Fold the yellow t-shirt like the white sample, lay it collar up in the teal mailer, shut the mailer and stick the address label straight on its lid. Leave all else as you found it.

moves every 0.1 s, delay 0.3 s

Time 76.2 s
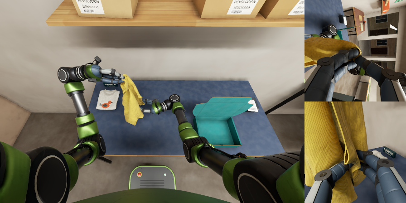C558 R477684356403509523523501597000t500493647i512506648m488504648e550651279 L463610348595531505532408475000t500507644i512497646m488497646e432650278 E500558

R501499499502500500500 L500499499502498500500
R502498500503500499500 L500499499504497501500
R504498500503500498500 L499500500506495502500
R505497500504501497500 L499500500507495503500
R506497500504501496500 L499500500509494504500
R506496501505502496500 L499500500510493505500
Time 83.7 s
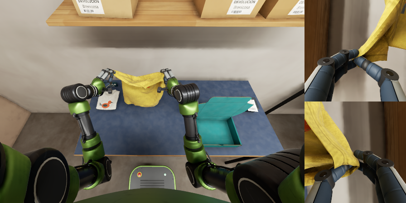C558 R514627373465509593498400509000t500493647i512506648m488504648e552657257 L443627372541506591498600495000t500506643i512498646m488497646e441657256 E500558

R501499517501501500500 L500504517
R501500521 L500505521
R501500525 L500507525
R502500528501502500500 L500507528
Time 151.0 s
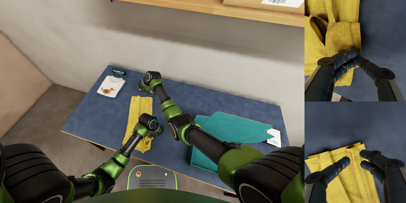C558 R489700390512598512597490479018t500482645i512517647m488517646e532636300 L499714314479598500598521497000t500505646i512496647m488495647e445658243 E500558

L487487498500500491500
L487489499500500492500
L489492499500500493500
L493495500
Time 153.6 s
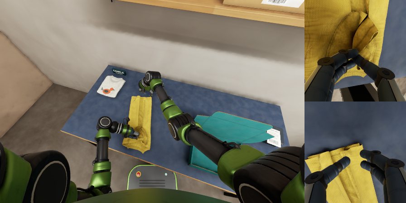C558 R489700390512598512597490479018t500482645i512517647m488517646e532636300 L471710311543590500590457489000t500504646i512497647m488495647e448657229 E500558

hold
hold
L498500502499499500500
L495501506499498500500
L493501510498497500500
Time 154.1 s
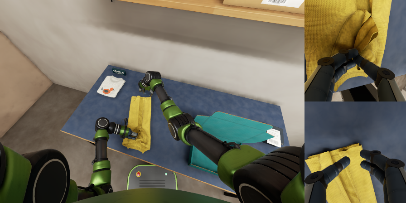C558 R489700390513598512597490479018t500482645i512517647m488517646e532636300 L470712311547588499588454489000t500504646i512497647m488495647e448657230 E500558

L492501511498496500500
L492500510
L493500509499497500500
L495500506
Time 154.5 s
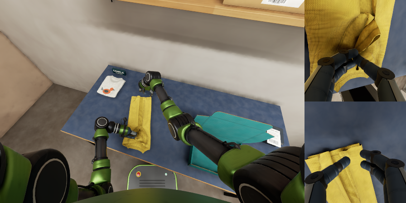C558 R489700390513598512597490479018t500482645i512517647m488517646e532636300 L468712313547588499588453491000t500504646i512497647m488495647e448657232 E500558

hold
hold
hold
Li500514493m500515493
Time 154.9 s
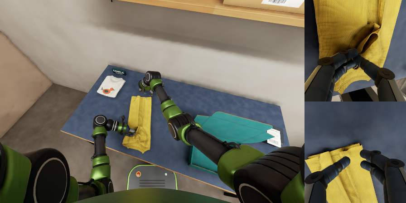C558 R489700390513598512597490479018t500482645i512517647m488517646e532636300 L466713316547588499588453495000t500504646i512497647m488495647e448658235 E500558

Lt500489494i500507496m500509495
Lt500503498i500495498m500497498
Lt500513499i500487499m500489499
Lt500514500i500486500m500488500
Lt500512501m500489501
Lt500504501i500496501m500495501
Lm500499500
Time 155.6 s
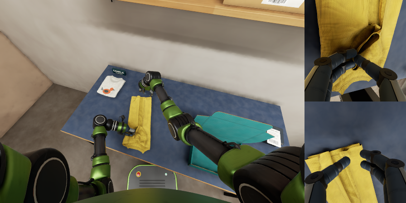C558 R489700390513598512597490479018t500482645i512517647m488517646e532636300 L465713316547588499588453495000t500508645i512492646m488492646e447658236 E500558

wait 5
L497499500500499501500
L492499502
L486499505500500502500
L482498507500500503500
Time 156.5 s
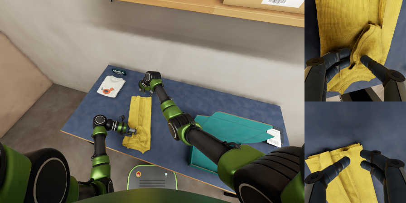C558 R489700390513598512597490479018t500482645i512517647m488517646e532636300 L465713316547588499588453495018t500518646i512483647m488483647e447658236 E500558

L481496509500500505500
L483494509500498507500
L487490510500497511500
L492486511499496513500
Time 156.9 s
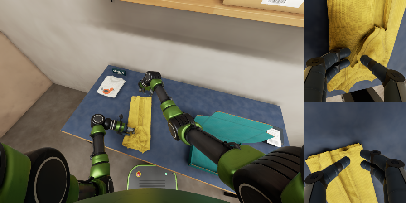C558 R489700390512598512597490479018t500482645i512517647m488517646e532636300 L461712318545589499589455496018t500518646i512483647m488483647e447658238 E500558

R501499498 L495482512499496514500
L497480513499496513500
L498480512500496512500
L499480512500496511500
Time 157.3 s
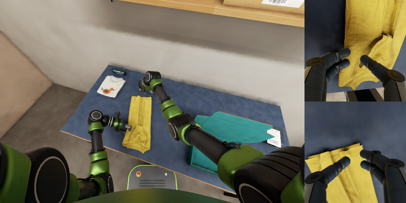C558 R489700390513598512597490479018t500482645i512517647m488517646e533636300 L456710322535594500594465499018t500518646i512483647m488483647e447658240 E500558

L500483510500497509500
L501486507500498507500
L501492504
L501495501500499502500
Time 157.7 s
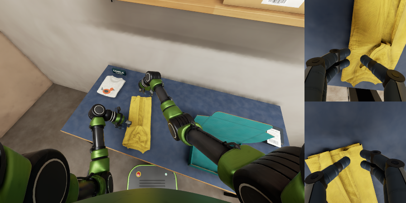C558 R489700390513598512597490479018t500482645i512517647m488517646e532636300 L454703326520598500598480504018t500518646i512483647m488483647e446658241 E500558

hold
hold
L500500499
hold
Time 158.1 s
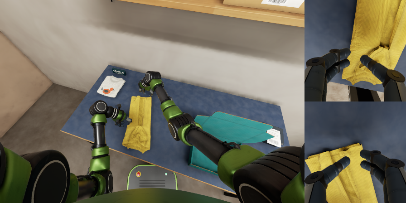C558 R489700390513598512597490479018t500482645i512517647m488517646e532636300 L454700328514599500599486506018t500518646i512483647m488483647e445658243 E500558

hold
R501499499 L501500499 B500501500
R502499499 L503499499 B500502500
R504499499 L504499498 B500504499
R506499498 L506499498 B501506499
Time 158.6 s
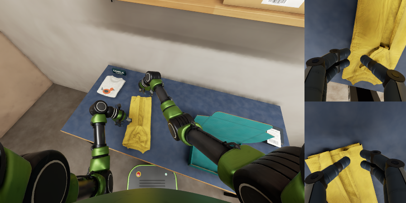C558 R489700390513598512597490479018t500482645i512517647m488517646e532636300 L454700328514599500599486506018t500518646i512483647m488483647e445658243 E500558

R507499498 L507500498 B501508499
R508499498500499500500 L509500498 B501509499
R510499498 L511500498 B500511498
R512499498 L513499497 B501512498
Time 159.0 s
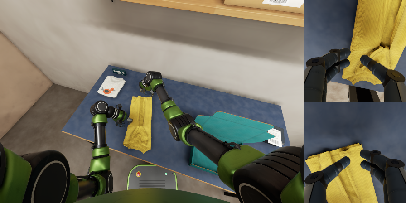C558 R490700390512598512597490479018t500482645i512517647m488517646e533637300 L455699328513599500599487506018t500518646i512483647m488483647e445658243 E500558

R514499498 L515499497 B501513498
R514500498 L515499497500499500500 B501514498
R515500498500499500500 L516499497 B501515498
R515499497 L517499497 B501516497
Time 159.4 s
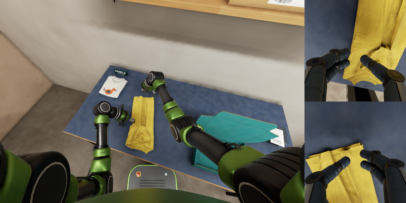C558 R494700390512598512598490480018t500482645i512517647m488517646e535638299 L459700328513599500599487506018t500518646i512483647m488483647e446658242 E500558

R516499498 L518500497 B501516497
R517499497 L518500497 B501516497
R516499497 L517500497500499500500 B501516498
R516499498500499500500 L517499497 B501516498
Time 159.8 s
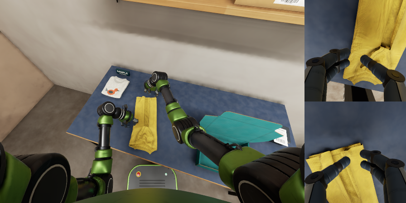C558 R499700389512598513598490481018t500482645i512517647m488517646e538640297 L465699327513599500599487507018t500518646i512483647m488483647e446658240 E500558

R516499498 L517499497 B502515498
R515500498 L516499497 B502514498
R514500498 L515499498 B501513498
R513499498 L514499498500499499500 B500512498
